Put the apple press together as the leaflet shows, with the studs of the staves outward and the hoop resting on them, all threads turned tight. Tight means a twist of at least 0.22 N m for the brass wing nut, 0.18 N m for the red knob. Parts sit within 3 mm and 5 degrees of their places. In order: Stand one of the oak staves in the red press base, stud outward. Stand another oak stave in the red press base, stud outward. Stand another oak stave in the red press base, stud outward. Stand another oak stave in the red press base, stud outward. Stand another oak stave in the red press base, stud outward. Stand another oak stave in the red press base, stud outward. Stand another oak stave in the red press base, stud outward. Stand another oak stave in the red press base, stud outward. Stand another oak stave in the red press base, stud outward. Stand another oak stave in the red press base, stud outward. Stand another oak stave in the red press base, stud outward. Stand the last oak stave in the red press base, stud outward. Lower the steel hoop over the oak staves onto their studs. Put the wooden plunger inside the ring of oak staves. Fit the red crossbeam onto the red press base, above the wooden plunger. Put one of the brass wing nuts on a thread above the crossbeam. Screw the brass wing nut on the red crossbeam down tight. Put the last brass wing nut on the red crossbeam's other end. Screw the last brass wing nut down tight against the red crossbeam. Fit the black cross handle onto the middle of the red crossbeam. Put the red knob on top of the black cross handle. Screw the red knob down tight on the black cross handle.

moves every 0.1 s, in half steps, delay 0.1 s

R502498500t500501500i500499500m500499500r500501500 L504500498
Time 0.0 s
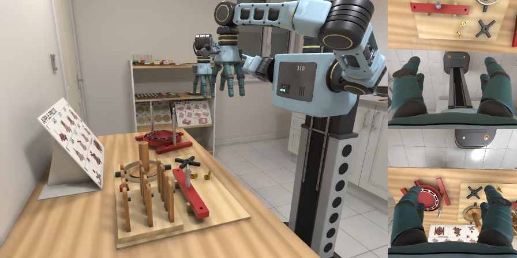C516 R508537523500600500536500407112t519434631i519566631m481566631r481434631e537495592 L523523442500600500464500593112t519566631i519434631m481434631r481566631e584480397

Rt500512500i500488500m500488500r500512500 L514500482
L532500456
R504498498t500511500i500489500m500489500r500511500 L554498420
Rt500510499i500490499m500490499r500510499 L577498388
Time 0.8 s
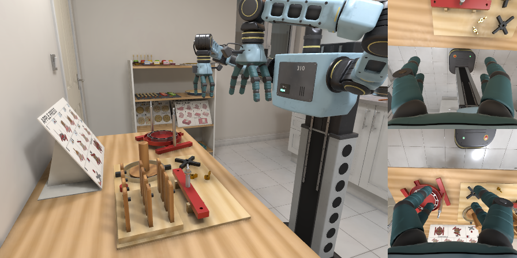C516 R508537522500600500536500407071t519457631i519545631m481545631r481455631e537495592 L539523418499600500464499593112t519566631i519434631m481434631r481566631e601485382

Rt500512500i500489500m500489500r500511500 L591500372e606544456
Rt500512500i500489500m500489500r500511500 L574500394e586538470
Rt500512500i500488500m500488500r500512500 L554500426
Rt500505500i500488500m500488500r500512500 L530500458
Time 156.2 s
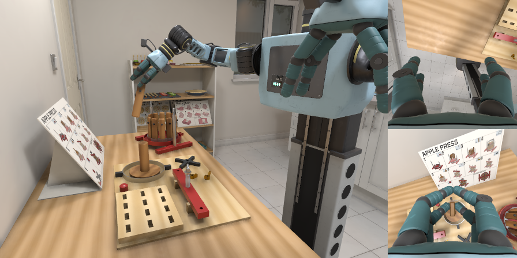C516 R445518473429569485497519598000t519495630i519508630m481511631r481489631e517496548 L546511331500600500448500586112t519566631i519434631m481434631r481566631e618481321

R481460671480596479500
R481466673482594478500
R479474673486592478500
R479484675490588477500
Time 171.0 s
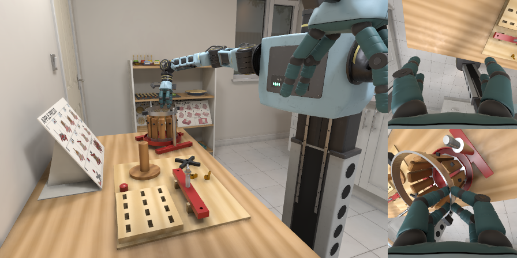C516 R459561567496593464513536592000t518491630i519503629m481503630r481491631e528497552 L546511331500600500448500586112t519566631i519434631m481434631r481566631e617481321

R504510499
R504510499
R504512499
R504512499
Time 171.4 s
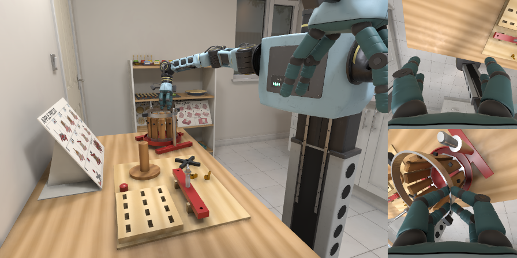C516 R459564567496593464513536592000t518491630i519503629m481503630r481491631e528497552 L546511331500600500448500586112t519566631i519434631m481434631r481566631e617481321

R502512498i499469478m499465472r499541463
R502512498
R502512500
R504510499
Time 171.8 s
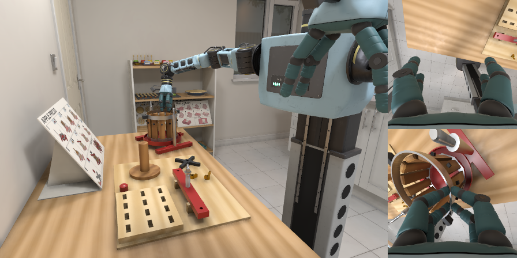C516 R459566567496593464513536592000t518491630i519504629m481503630r481491631e527498552 L546511331500600500448500586112t519566631i519434631m481434631r481566631e617481321

R504508499
R504496499
hold
hold
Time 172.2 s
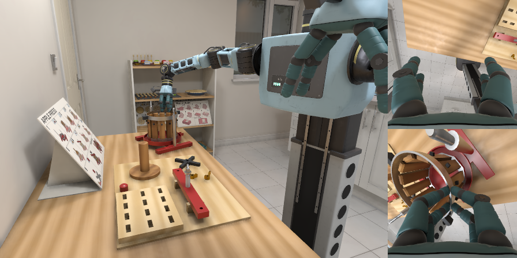C516 R459567567496593464513536592000t518491630i519504629m481503630r481491631e527498552 L546511331500600500448500586112t519566631i519434631m481434631r481566631e617481321

hold
hold
hold
R502496498502500500500t501520489i499476485m499472481r499534474
Rt500507497i500491496m500490495r500513494
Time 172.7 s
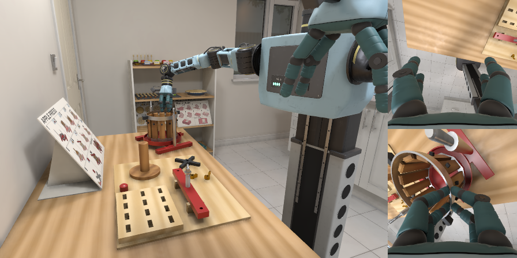C516 R459567567496593464513536592000t518491630i519504629m481503630r481492631e527498552 L546511331500600500448500586112t519566631i519434631m481434631r481566631e617481321

R502494500t500499500i500501500m500501500r500499500
Rt500497500i500503500m500503500r500497500
R504492499498500502500t500498499i500503500m500503500r500498499
R504490499
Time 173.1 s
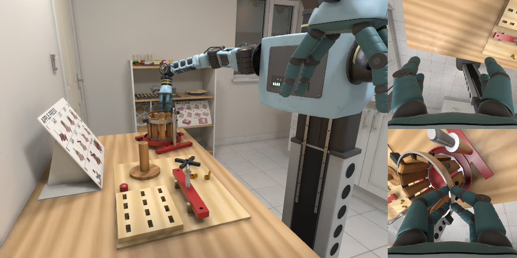C516 R458566567497594465513535593001t518488631i519506629m481506630r481488632e527498552 L546511331500600500448500586112t519566631i519434631m481434631r481566631e617481321

R504476499i500502500m500502500
R504458499t500500501i500504501m500505501r500499500
R504440499t500499501i500505501m500506501
R502430498i500505501r500498500
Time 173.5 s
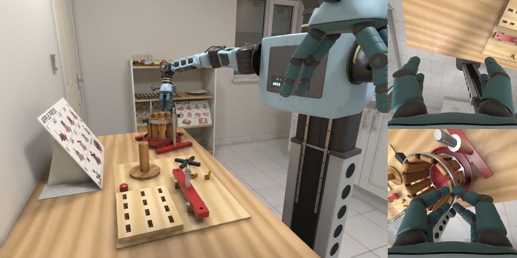C516 R459564567496594465513535593005t518488630i519508629m481508630r481488631e528497552 L546511331500600500448500586112t519566631i519434631m481434631r481566631e617481321

R504444497i500504501
Rm500502500
hold
R502494500t500499500
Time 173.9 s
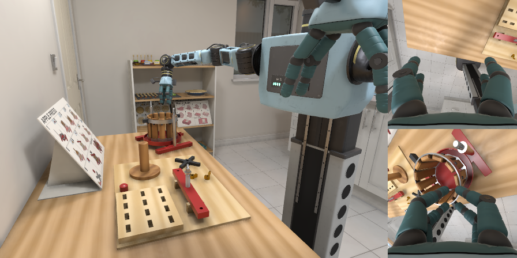C516 R459555567496594465513535593010t518487631i519513631m481513631r481486631e530495553 L546511331500600500448500586112t519566631i519434631m481434631r481566631e617481321

hold
hold
R500486472502494500500t500493500i500507500m500507500r500494500
R499476441504486499500t500485500i500516500m500515500r500485500
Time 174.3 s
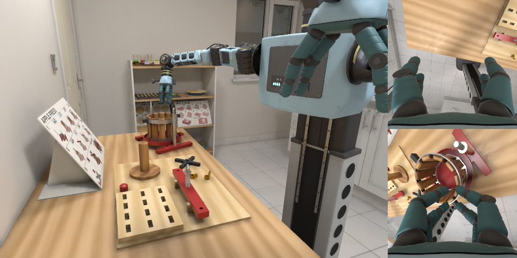C516 R459554567496593465513535593012t518486631i519514631m481514631r481486631e530495553 L546511331500600500448500586112t519566631i519434631m481434631r481566631e617481321

R494472398508474499500
R493478363510464500500i500510500
R490488337512456502500e494496499
R489496328514450502500t500506500i500494500m500493500r500506500e483504495
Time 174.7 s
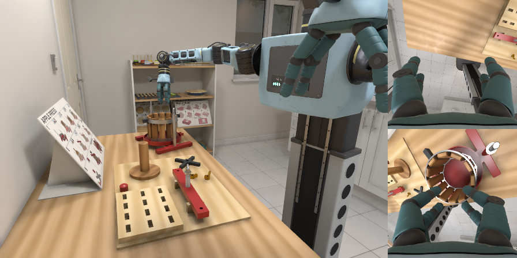C516 R458551554500595468503532595040t518472631i519528631m481527631r481473631e532493553 L546511331500600500448500586112t519566631i519434631m481434631r481566631e617481321

R490502323515444504500t500511500i500488500m500488500r500511500e464512490
R490506323517440503500t500499500i500501500m500502500r500499500
R490510321515438506500m500506500
R490514323515438508500
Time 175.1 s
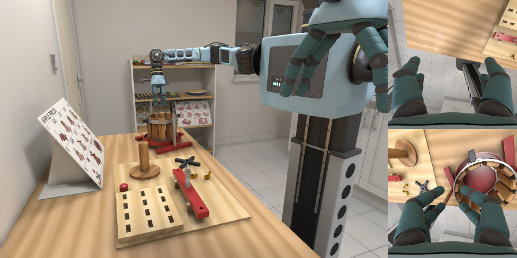C516 R456551527507597478475523594027t518478631i519521631m481521631r481478631e527494552 L546511331500600500448500586112t519566631i519434631m481434631r481566631e617481321

R490516323514438510500i500504500
R490518323514438512500
R490522325512440512500
R491526325512442512500
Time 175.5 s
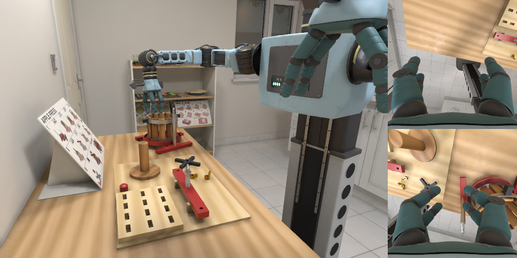C516 R453554500508599490444513582041t518471631i519528631m481529631r481471631e514498546 L546511331500600500448500586112t519566631i519434631m481434631r481566631e617481321

R491530327510446513500
R491536331508450513500
R495548351506458511500e426534404
R497558377504468510500e444532416
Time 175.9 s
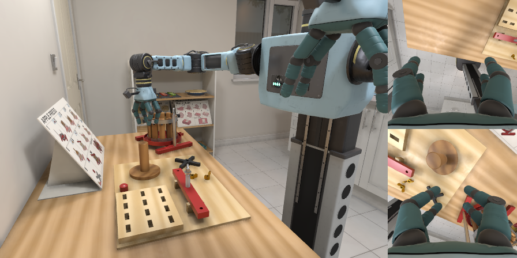C516 R451559473504600498421504561041t518471631i519529631m481529631r481471631e499505532 L546511331500600500448500586112t519566631i519434631m481434631r481566631e617481321

R500546421501478508500
R500528460
hold
hold
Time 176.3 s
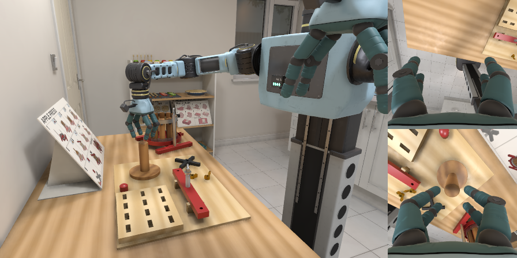C516 R451566457500600501413500549041t518471631i519529631m481529631r481471631e492509522 L546511331500600500448500586112t519566631i519434631m481434631r481566631e618481321

hold
hold
hold
hold
hold
